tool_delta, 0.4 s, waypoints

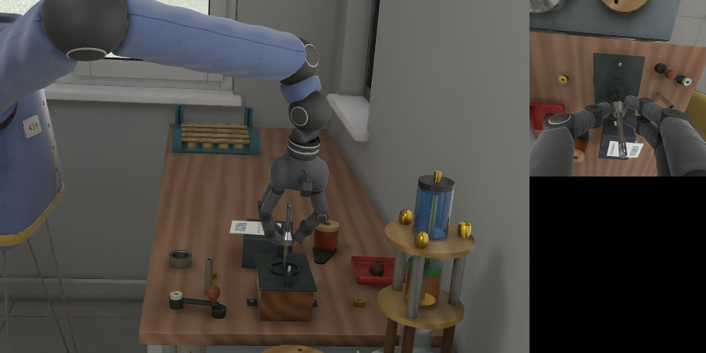R 80 579 1413, -8 98 18, -99 -6 -9, 20, tips 0 -23 176, 15 20 178, -15 20 177. Base. Camera 737, 2 31 95, 100 -6 0

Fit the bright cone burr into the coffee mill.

R510497542495484499480t500519494i500483494m500486496 B500500500
